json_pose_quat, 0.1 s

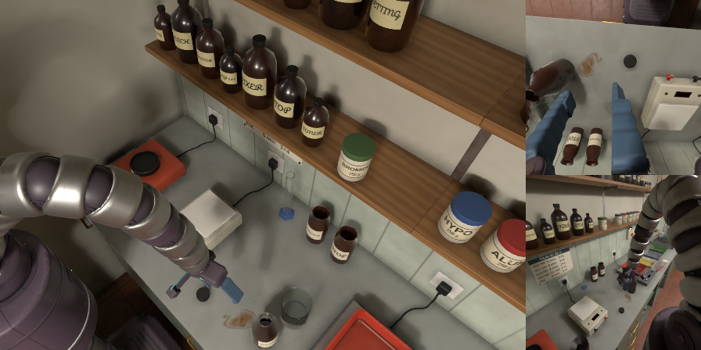R 414 -291 1070, 15 1 -99, -23 97 -2, 81. Camera 199 -698 2160, 44 42 -79, 69 -72 0
{"arm": {"position": [0.414, -0.291, 1.070], "rotation": [0.073, -0.117, 0.990, -0.003], "gripper": 0.081}}

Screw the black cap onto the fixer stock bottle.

{"arm": {"position": [0.398, -0.260, 1.031], "rotation": [0.042, -0.236, 0.971, 0.004]}}
